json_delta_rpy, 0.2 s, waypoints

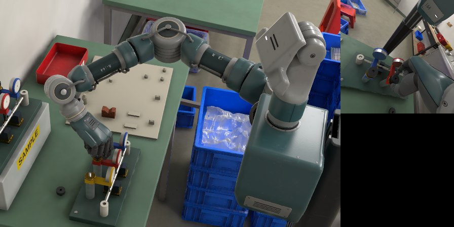R 502 -34 127, 0 1 -100, -99 12 0, 16, tips 15 25 124, 15 68 125, 7 44 68, -10 41 60, -22 40 55. Base. Camera 115 884 1183, 16 -73 -67, -95 -29 10

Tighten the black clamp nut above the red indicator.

{"arm": {"position": {"x": -0.1, "y": -1.0, "z": -0.3}, "rotation": {"roll": -0.3, "pitch": -0.3, "yaw": 27.0}, "thumb": {"thumb_x": -0.1, "thumb_y": 0.0, "thumb_z": 0.0}, "index": {"index_x": 0.0, "index_y": -0.6, "index_z": -0.1}, "middle": {"middle_x": 0.0, "middle_y": 0.0, "middle_z": 1.7}, "ring": {"ring_x": 0.0, "ring_y": 0.5, "ring_z": 3.0}, "little": {"little_x": 0.9, "little_y": -1.0, "little_z": 2.9}}, "base": {"forward": -0.1, "left": 0.0, "turn_left": 0.0}}
